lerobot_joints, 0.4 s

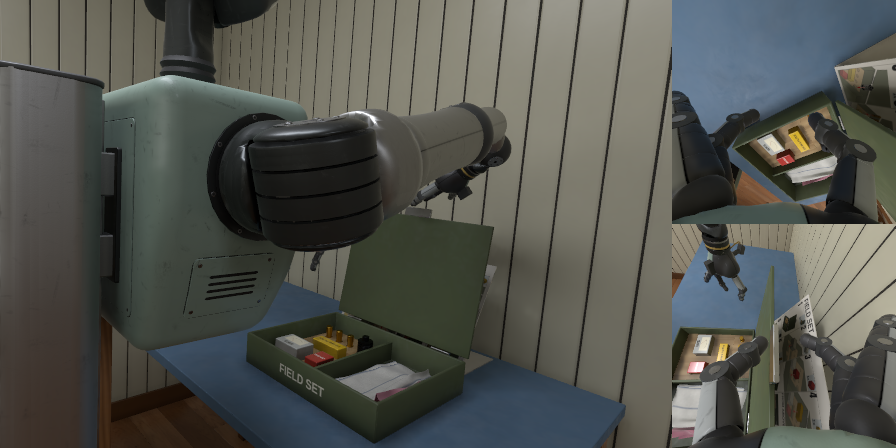R joints 105 -5 -102 21 -43 58 145, 759 134 1225, 11 83 -54, 98 1 22, 36, tips 0 -28 145, 23 100 132, 0 26 146, -23 103 129. L joints 116 45 -127 72 -77 22 -100, 606 432 1003, 1 -1 -100, 83 -55 1, 57, tips 0 38 145, 23 -102 130, 0 -36 146, -23 -102 129. Torso joints 744. Base. Camera -184 -531 1266, 69 72 -11, 73 -68 7
{"right_j1.pos": 105.1, "right_j2.pos": -5.3, "right_j3.pos": -102.4, "right_j4.pos": 21.4, "right_j5.pos": -43.3, "right_j6.pos": 58.3, "right_j7.pos": 144.6, "right_grip.pos": 29, "right_thumb_x.pos": 0.0, "right_thumb_y.pos": -27.9, "right_thumb_z.pos": 144.7, "right_index_x.pos": 23.0, "right_index_y.pos": 99.7, "right_index_z.pos": 131.8, "right_middle_x.pos": 0.0, "right_middle_y.pos": 26.2, "right_middle_z.pos": 146.3, "right_ring_x.pos": -23.0, "right_ring_y.pos": 102.6, "right_ring_z.pos": 128.8, "left_j1.pos": 115.5, "left_j2.pos": 45.3, "left_j3.pos": -127.4, "left_j4.pos": 72.1, "left_j5.pos": -77.0, "left_j6.pos": 22.5, "left_j7.pos": -99.9, "left_grip.pos": 45, "left_thumb_x.pos": 0.0, "left_thumb_y.pos": 38.2, "left_thumb_z.pos": 144.8, "left_index_x.pos": 23.0, "left_index_y.pos": -101.6, "left_index_z.pos": 130.2, "left_middle_x.pos": 0.0, "left_middle_y.pos": -36.4, "left_middle_z.pos": 146.1, "left_ring_x.pos": -23.0, "left_ring_y.pos": -102.5, "left_ring_z.pos": 129.1, "t1.pos": 744.1, "forward.pos": 0.0, "left.pos": 0.0, "turn_left.pos": 0.0}

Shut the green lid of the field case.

{"right_j1.pos": 102.3, "right_j2.pos": -0.8, "right_j3.pos": -93.1, "right_j4.pos": 29.6, "right_j5.pos": -49.7, "right_j6.pos": 48.2, "right_j7.pos": 138.0, "right_grip.pos": 19, "right_thumb_x.pos": 0.0, "right_thumb_y.pos": -21.1, "right_thumb_z.pos": 144.6, "right_index_x.pos": 23.0, "right_index_y.pos": 102.3, "right_index_z.pos": 129.3, "right_middle_x.pos": 0.0, "right_middle_y.pos": 19.4, "right_middle_z.pos": 146.3, "right_ring_x.pos": -23.0, "right_ring_y.pos": 101.9, "right_ring_z.pos": 129.6, "left_j1.pos": 115.5, "left_j2.pos": 45.4, "left_j3.pos": -127.4, "left_j4.pos": 72.2, "left_j5.pos": -77.0, "left_j6.pos": 22.4, "left_j7.pos": -99.9, "left_grip.pos": 46, "left_thumb_x.pos": 0.0, "left_thumb_y.pos": 38.8, "left_thumb_z.pos": 144.8, "left_index_x.pos": 23.0, "left_index_y.pos": -103.1, "left_index_z.pos": 129.1, "left_middle_x.pos": 0.0, "left_middle_y.pos": -36.7, "left_middle_z.pos": 146.1, "left_ring_x.pos": -23.0, "left_ring_y.pos": -102.7, "left_ring_z.pos": 128.9, "t1.pos": 744.1, "forward.pos": 0.0, "left.pos": 0.1, "turn_left.pos": 0.0}
